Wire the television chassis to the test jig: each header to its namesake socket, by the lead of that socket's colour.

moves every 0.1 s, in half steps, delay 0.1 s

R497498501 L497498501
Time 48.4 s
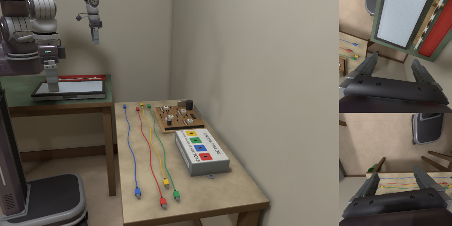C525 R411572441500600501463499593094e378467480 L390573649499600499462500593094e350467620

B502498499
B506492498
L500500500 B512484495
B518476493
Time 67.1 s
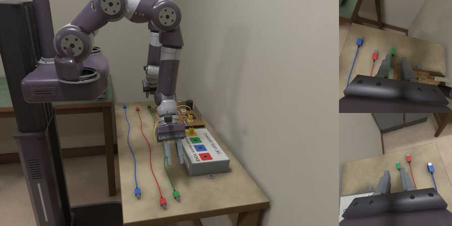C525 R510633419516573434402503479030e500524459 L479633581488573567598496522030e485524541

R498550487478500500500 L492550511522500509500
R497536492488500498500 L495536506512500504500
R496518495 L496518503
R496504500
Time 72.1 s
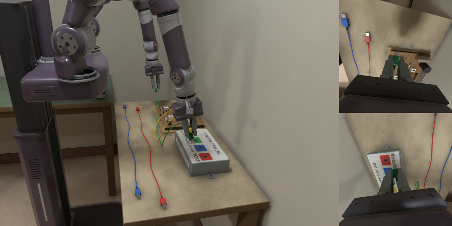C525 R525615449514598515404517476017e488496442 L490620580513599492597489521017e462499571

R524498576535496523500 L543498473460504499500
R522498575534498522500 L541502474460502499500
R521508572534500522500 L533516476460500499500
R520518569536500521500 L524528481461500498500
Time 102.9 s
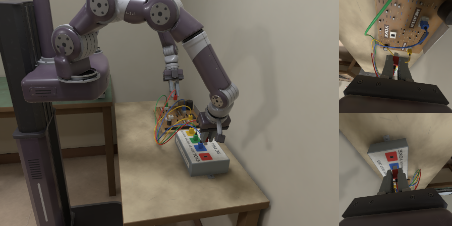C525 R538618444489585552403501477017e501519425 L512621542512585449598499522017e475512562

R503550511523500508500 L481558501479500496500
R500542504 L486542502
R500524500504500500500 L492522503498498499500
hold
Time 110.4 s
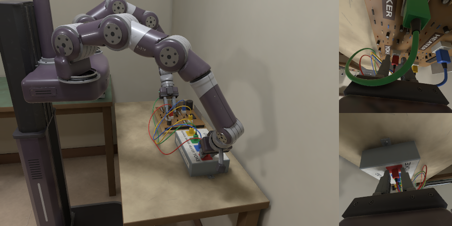C525 R539635446486576563402500478030e505538422 L508639543514578439597500522030e476530568

R501488494498500499500 L497488505502500501500
R503468481495500497500 L494466515506500501500
R504444466487500495500 L491438527512500502500
R504426453478500495500 L486416536521500504500
R499414445473500495530 L482406543526500507530
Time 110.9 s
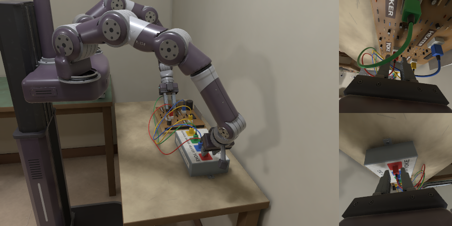C525 R541628441488581558402501479030e504526421 L508631547513582444597500523030e473517567

R490410445471500494500 L477402544528500508500
R476414451471500494500 L464410538528502508500
R460422459473500495500 L446424530528502508500
R454434467477500497500 L438446519523500508500
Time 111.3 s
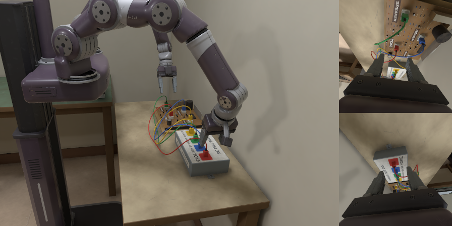C525 R538610430492591541402501479060e496504422 L502612555510592461597499523060e465495563

R460452477483498498500 L443468509518500505500
R475470487489498499500 L461486502512502504500
hold
R496498500497500501500
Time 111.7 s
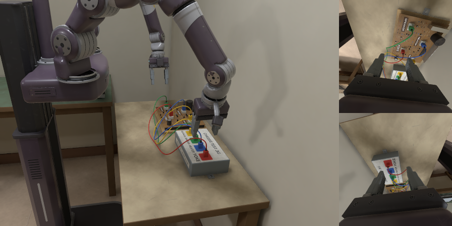C525 R531602426494595531402501478060e491495423 L492606557507596472597499522060e460488560

R497500501 L497500501
hold
hold
hold
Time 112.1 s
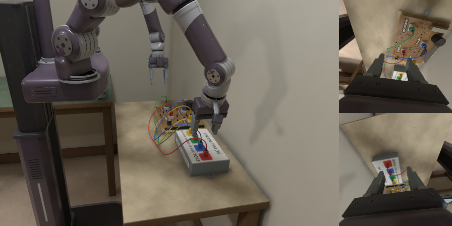C525 R531602426493595530402500479060e491495424 L492606557507596472598500522060e460488560

hold
hold
hold
hold
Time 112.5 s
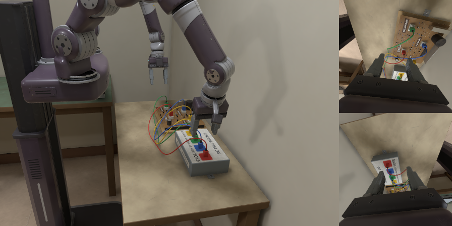C525 R531602426493595530402500478060e491495424 L492606557507596472598500522060e460488560

hold
hold
hold
hold
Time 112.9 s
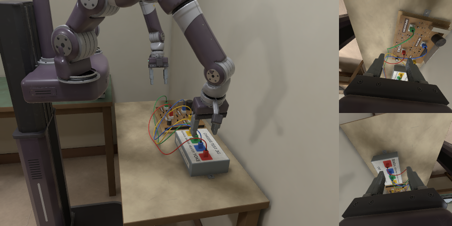C525 R531602426493595530402500478060e491495424 L492606557507596472598500522060e460488560

hold
hold
hold
hold
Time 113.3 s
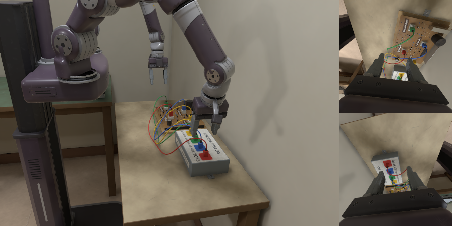C525 R531602426493595530402500478060e491495424 L492606557507596472598500522060e460488560

done
